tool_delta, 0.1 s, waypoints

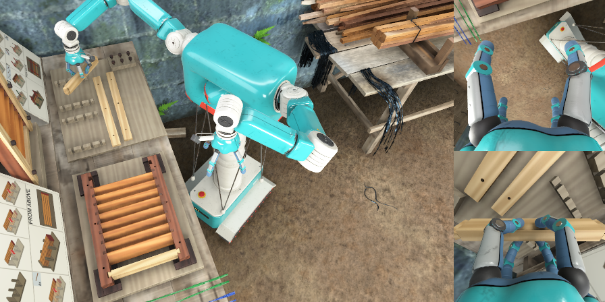R -586 1127 1219, 0 100 -1, -91 0 -42, 29, tips 0 -21 123, 21 0 122, 0 22 123, -22 0 123. L 46 910 630, 0 100 0, -79 0 61, 126, tips 0 73 123, 73 0 123, 0 -73 123, -73 0 123. Base. Camera 1253, 5 81 58, 100 -6 0

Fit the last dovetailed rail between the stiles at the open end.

R586496502500501457486t500512495i486500494m501484493r517500493 L501500500500500499500 B500500501
